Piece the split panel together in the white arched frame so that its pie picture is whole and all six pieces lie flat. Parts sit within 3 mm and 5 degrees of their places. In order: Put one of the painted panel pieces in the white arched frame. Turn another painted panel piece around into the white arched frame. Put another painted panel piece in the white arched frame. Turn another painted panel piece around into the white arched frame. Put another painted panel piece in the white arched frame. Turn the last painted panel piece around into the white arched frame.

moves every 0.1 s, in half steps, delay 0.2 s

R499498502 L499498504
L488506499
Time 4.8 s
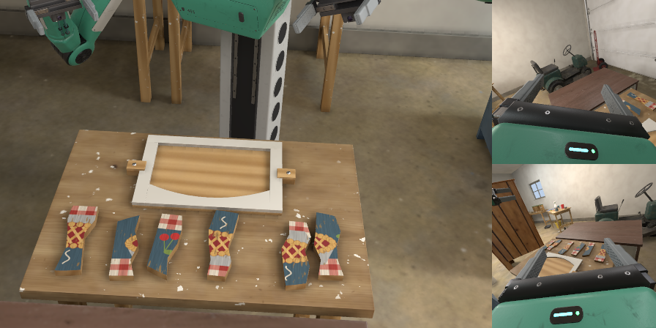C540 R411674574550507413413504451110e383746674 L539635512455507411420541544110e647651597

L468516489502498501500
R499500502 L448530478506496500500
L433548472513494499500
L426558468519490499500
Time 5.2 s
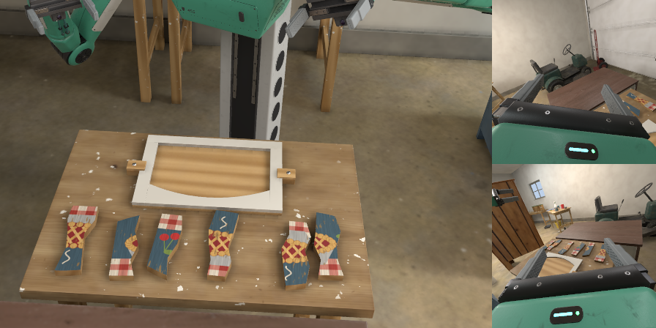C540 R411674574550507413413504451110e383746674 L534638510455508411420541544110e645654591

L419570468525484498500
L417578470532482498494e370580373
L416584472535480499500e366560395
L420588473537478499491
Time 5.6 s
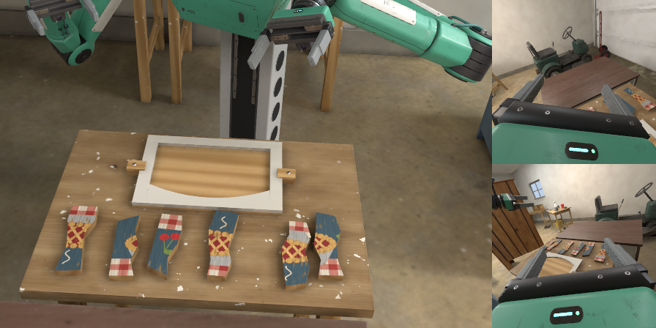C540 R411674573550507413413505451110e383746674 L515655501465527410416533543105e618679553

L422594473539478500500
L426594474539478502490
L429598477540476504500
L433600478540478506490
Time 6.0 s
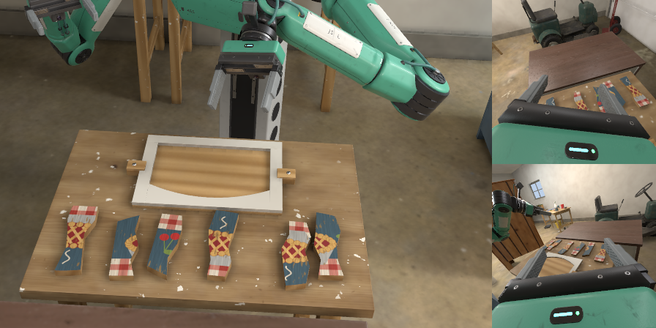C540 R411674574550507413413505451110e383746674 L497676494480553418409521536086e591690538

L435600479538480506500
L437604481536480505491
L441606482533480507500
L444606483529482508494
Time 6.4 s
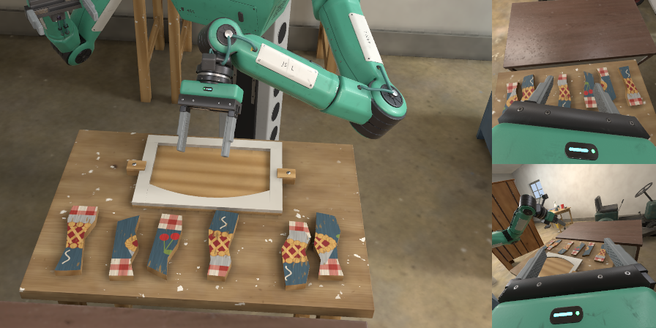C540 R411674574550507413413505451110e383746674 L482699489490575434403508525067e571698535

L448608484523486506500
L456608486515492504500e454548517
L466606487507496504500
L476594490
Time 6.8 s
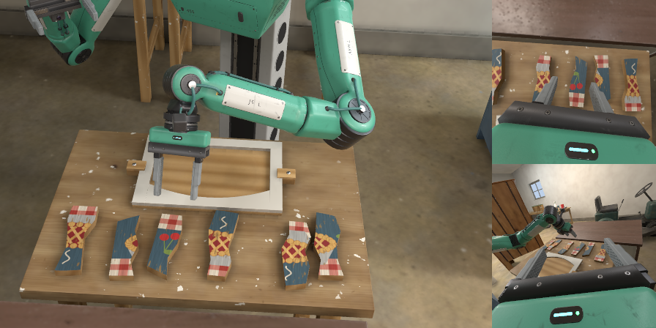C540 R411674574550507413413505451110e383746674 L470723486493586449401501515061e558708537

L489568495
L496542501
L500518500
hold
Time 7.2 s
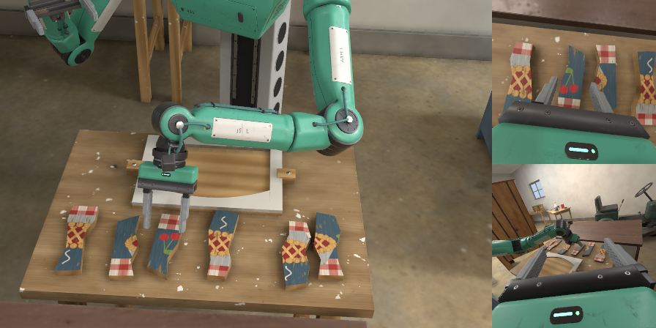C540 R411674574550507413413505451110e383746674 L467739484493586450401500514061e556713540

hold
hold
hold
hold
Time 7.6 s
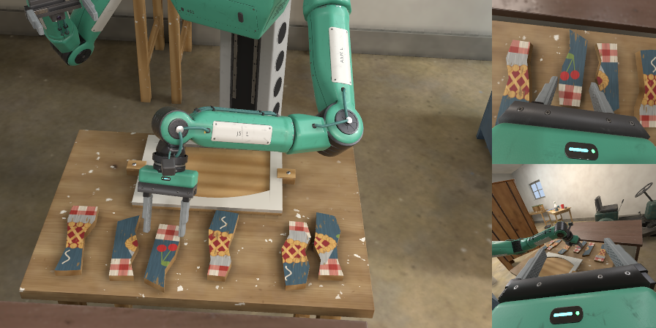C540 R411674574550507413413505451110e383746674 L467740484493586449401500514061e557714540

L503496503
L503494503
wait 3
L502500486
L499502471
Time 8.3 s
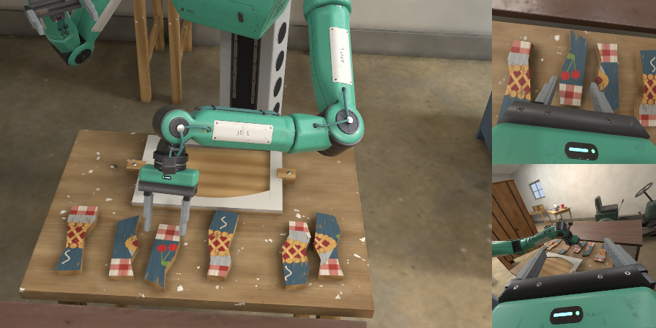C540 R411674574550507413413505451110e383746674 L467740484493586449401500514061e557714540

L499510463
L501520465
L502524478
L502522494500502500500
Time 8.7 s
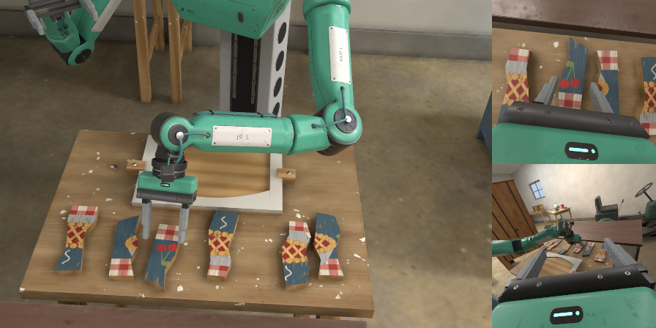C540 R411674574550507413413505451110e383746674 L467742477493586450401500514061e555713540

L502512501
hold
hold
L501498502500500500476
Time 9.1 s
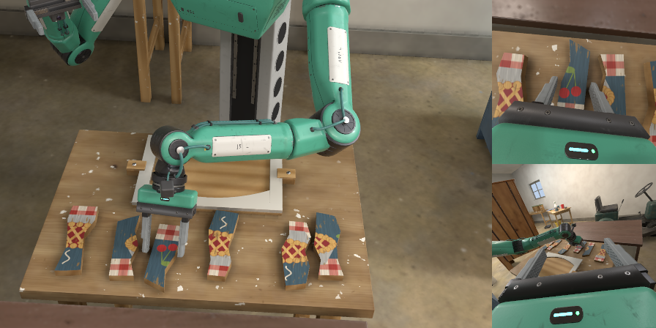C540 R411674574550507413413505451110e383746674 L467746475492586450401500515061e555714540

hold
hold
hold
hold
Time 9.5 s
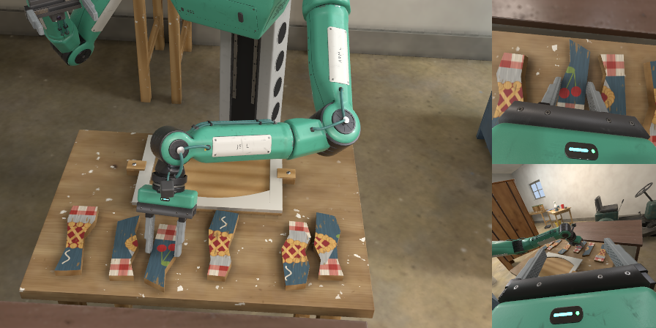C540 R411674574550507413413505451110e383746674 L467746475492586450401500515047e555714540

hold
L501484502
L500470506
L499458529500498500500
L495452557
L493462589500496500500
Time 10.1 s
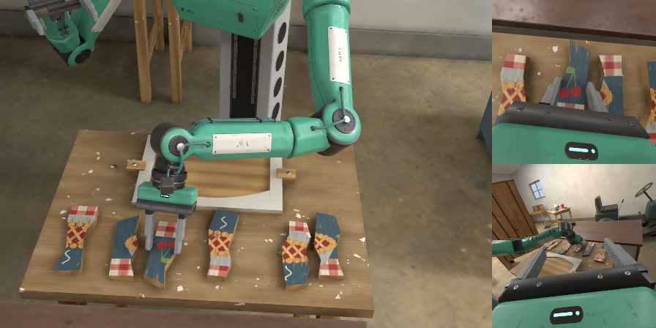C540 R411674574550507413413505451110e383746674 L467742477492586450401500515047e555713539

L490478615500496500500
L489486627500496500500
L489492629500496500500e482534520
L489498629501496498500
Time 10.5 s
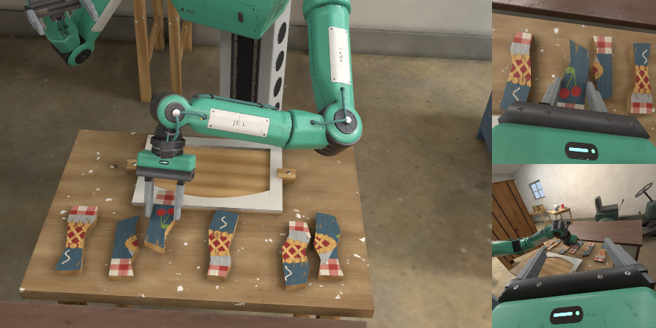C540 R411674574550507413413505451110e383746674 L465735498493586449401500512047e556716541

L488502631501496498500
L490506626
L489512621502496501500e472496497
L492524587e485470479
